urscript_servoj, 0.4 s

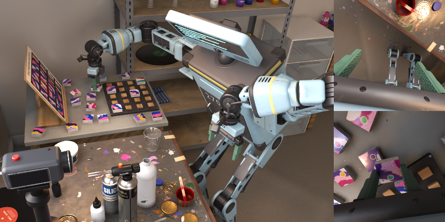R joints 114 93 -90 93 -91 83 45, 394 -619 61, 0 -1 -100, -71 -71 0, 45. L joints 10 135 39 140 127 -65 65, 325 218 212, 0 -2 -100, 0 -100 2, 110. Torso joints 354. Base. Camera 1082 816 1026, -52 -63 -58, -80 60 5
servoj([1.9963, 1.6178, -1.5708, 1.6156, -1.5801, 1.4546, 0.7870]) # right
rq_move(151) # right
servoj([0.1794, 2.3619, 0.6850, 2.4372, 2.2172, -1.1303, 1.1361]) # left
rq_move(0) # left
set_torso([0.354])
set_base([0.000, 0.000, 0.0000])

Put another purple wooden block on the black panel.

servoj([1.9505, 1.6554, -1.5267, 1.9184, -1.6056, 1.4619, 1.7315]) # right
rq_move(178) # right
set_base([0.000, 0.000, -0.0003])
